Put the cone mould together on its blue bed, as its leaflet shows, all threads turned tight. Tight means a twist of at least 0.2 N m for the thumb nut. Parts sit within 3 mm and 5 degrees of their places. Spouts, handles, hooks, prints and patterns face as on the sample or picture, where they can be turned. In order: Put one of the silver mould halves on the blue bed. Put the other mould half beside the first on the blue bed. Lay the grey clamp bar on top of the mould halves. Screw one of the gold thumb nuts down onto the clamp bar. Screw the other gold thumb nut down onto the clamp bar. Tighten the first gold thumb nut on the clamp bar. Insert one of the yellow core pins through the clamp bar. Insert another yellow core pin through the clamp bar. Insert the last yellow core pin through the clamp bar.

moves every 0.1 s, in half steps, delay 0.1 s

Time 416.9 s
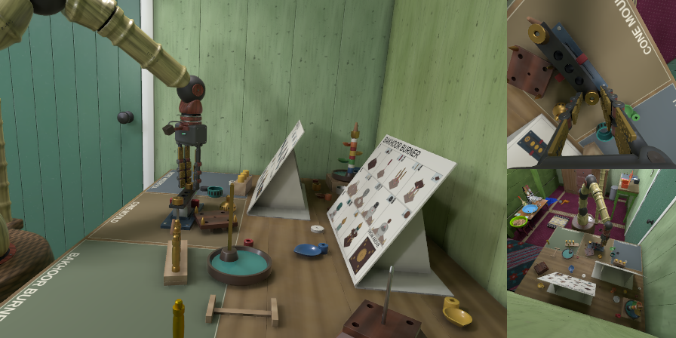C513 R457572507501600500416501553039e384454449

R498496499500386500500
R497496500500386500500
R497496500500386500500
R498498499500386500500
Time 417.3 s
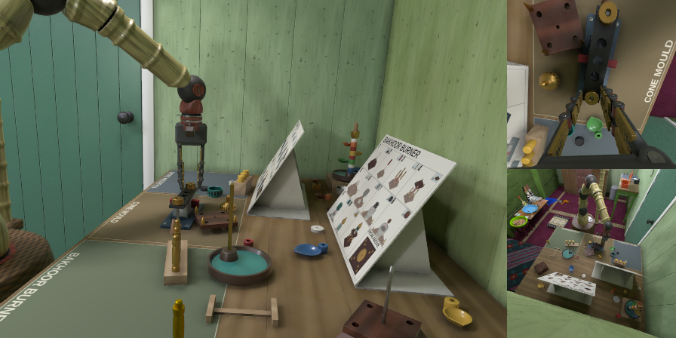C513 R457572508501600501404501473039e384454449

R498498499500388500500
R498496499500388500500
R496496499500386500500
R496496499500386500478
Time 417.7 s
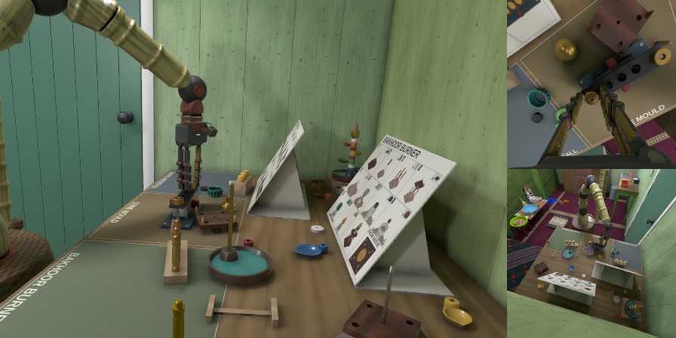C513 R457572508500600500455500411039e384454449

R497498497500386500500
R498496499500402500500
R498496499500476500500
R498496499501558498500
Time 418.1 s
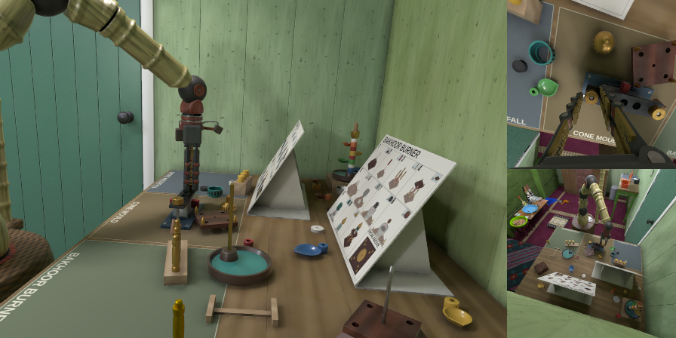C513 R457572508500600500535500406031e384454450

R497498497501600498500
R498498499500610500500
R500498497500610500500
R498498496500610500500
